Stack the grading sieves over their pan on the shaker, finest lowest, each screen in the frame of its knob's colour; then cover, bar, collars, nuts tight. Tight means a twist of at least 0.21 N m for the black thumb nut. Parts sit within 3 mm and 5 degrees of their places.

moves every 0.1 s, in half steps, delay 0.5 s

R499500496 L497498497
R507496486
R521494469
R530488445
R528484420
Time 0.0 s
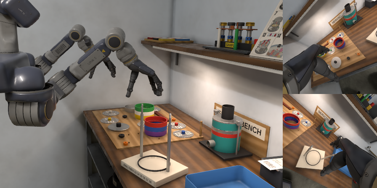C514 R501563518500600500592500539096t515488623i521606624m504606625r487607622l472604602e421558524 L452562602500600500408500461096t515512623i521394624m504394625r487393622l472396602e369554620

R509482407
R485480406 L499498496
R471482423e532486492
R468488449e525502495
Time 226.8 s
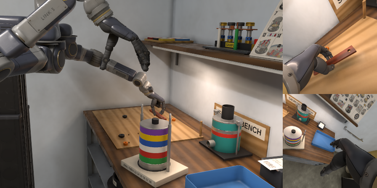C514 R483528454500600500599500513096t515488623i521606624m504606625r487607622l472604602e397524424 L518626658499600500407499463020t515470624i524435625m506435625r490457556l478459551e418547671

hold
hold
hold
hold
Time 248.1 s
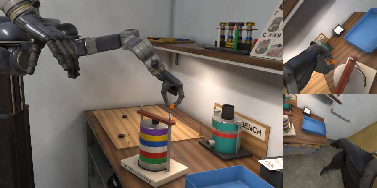C514 R445528425500600500598500480096t515488623i521606624m504606625r487607622l472604602e358524425 L530574521499600500401499489014t515468624i523440625m506439625r490457556l478459551e486517598

hold
L500498503
L498498501
hold
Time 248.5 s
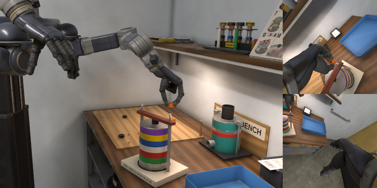C514 R445528425500600500598500480096t515488623i521606624m504606625r487607622l472604602e358524425 L527568505500600500401500485014t515468624i523440625m506439625r490457556l478459551e484515579

hold
Lt500489497i500504499
hold
hold
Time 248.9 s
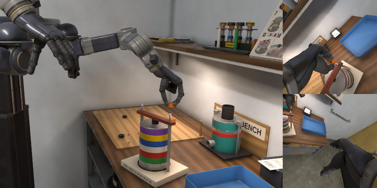C514 R445528425500600500598500480096t515488623i521606624m504606625r487607622l472604602e358524425 L527568506500600500401500485014t515468624i523440625m506439625r490457556l478459551e484515580

L498498504
L498498504m500507497
Lt500488497
hold
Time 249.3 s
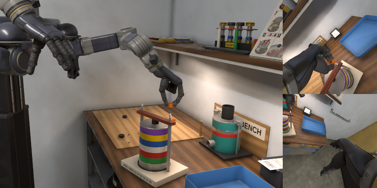C514 R445528425500600500598500480096t515488623i521606624m504606625r487607622l472604602e358524425 L527568505500600500401500485014t515468624i524439625m506439625r490457556l478459551e484515579

Lm500508497
Lt500487496
Li499505499
hold
hold
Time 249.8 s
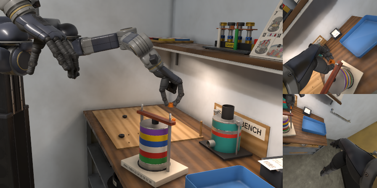C514 R445528425500600500598500480096t515488623i521606624m504606625r487607622l472604602e358524425 L527568506500600500401500485014t515468624i524440625m506439625r490457556l478459551e484515580

hold
L496510501502500499500
L494520499503500500500
L495526497503500500500
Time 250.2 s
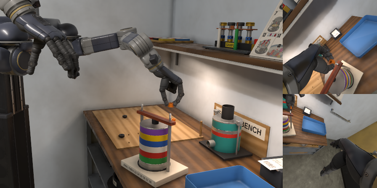C514 R445528425500600500598500480096t515488623i521606624m504606625r487607622l472604602e358524425 L527568506500600500401500485014t515468624i524440625m506438625r490457556l478459551e484515580

L496524498503500500500
L498516501
L501508504
L501504507
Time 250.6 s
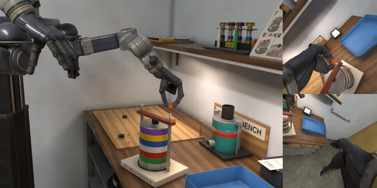C514 R445528425500600500598500480096t515488623i521606624m504606625r487607622l472604602e358524425 L527570505500600501401500485014t515468624i524440625m506438625r490457556l478459551e484515579

L501504507
L499506506
L497506503
L497506503t501487496m499509496
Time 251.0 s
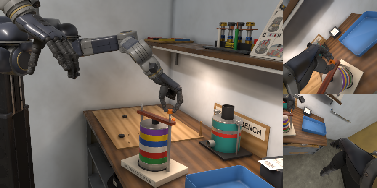C514 R445528425500600500598500480096t515488623i521606624m504606625r487607622l472604602e358524425 L527575505499600503401500485014t515468624i524440625m506438625r490457556l478459551e484518577

L497506503
L498504504
hold
hold
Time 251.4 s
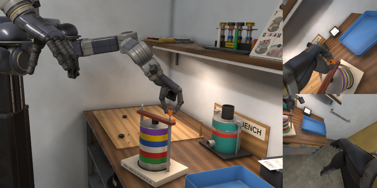C514 R445528425500600500598500480096t515488623i521606624m504606625r487607622l472604602e358524425 L527576505499600503401500485014t515468624i524440625m506438625r490457556l478459551e484519578

L498510501
L498520501
L497522503e499504493
L498520504e499502493
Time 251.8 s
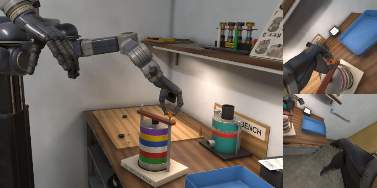C514 R445528425500600500598500480096t515488623i521606624m504606625r487607622l472604602e358524425 L527577505499600503401500485013t515468624i524440625m506439625r490457556l478459551e485520578

Le500506497
L497502503
hold
hold
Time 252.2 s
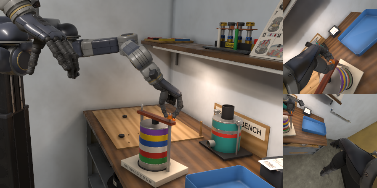C514 R445528425500600500598500480096t515488623i521606624m504606625r487607622l472604602e358524425 L527580505499600503401500485013t515468624i524440625m506439625r490457556l478459551e485521578

Lt501490497i499503499m500506497
L500500503502498499500t500497499i500501500m500502499
Lt500501500i500499500m500499500
L497496503500500500500t500502500i500498500m500498500
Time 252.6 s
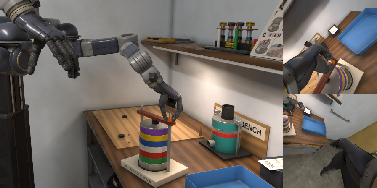C514 R445528425500600500598500480096t515488623i521606624m504606625r487607622l472604602e358524425 L527583505499600503401500485013t515468624i524440625m506439625r490457556l478459551e485521578

L498478504497500500500t500503500i500497500m500497500
L498460504t500504500i500496500m500496500
L498450504497502500500t500508500i500491500m500492500r500502504l500500503
L498452504496502501500i500492500l500501503
L497470503497500500500r500502507l501502506
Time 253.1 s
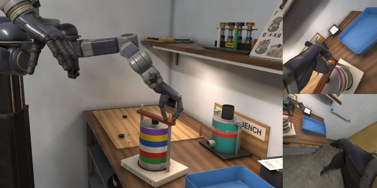C514 R445528425500600500598500480096t515488623i521606624m504606625r487607622l472604602e358524425 L527583505500600503401500484016t515469624i524439625m506437625r490457556l478459551e485521577

L498488501i500498500r500500504
Lr500500504l500500503
Ll500500502
Lr500500502
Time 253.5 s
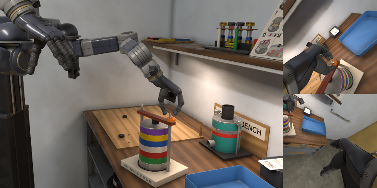C514 R445528425500600500598500480096t515488623i521606624m504606625r487607622l472604602e358524425 L527574505500600501401500485030t515476624i524432625m506431625r490458558l478459553e485518579

hold
Lr500501501l500500501
Lr500501501
L498498507t500501500i500499500m500498500
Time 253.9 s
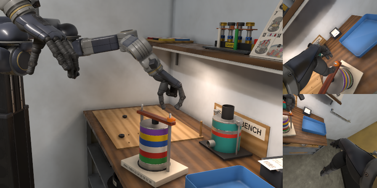C514 R445528425500600500598500480096t515488623i521606624m504606625r487607622l472604602e358524425 L527572505500600500401500485035t515478624i524428625m506428625r490459564l478460558e484517579

L503494529500506500500e504490530
L506494555500510500500i500499500e507484562
L510508582498514501500
L513522598498518501500
L514530605500518500500e498512611
L513534604500516500500e488508605
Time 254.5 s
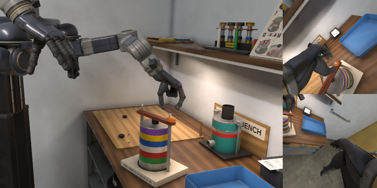C514 R445528425500600500598500480096t515488623i521606624m504606625r487607622l472604602e358524425 L527572506500600501401500485036t515479624i524428625m506428625r490460566l478461559e484517579

L513536601500512500500e482514601
L513536601500510500500e477518592
L513536601500508500500e470518589
L513538601500506500500e466520582
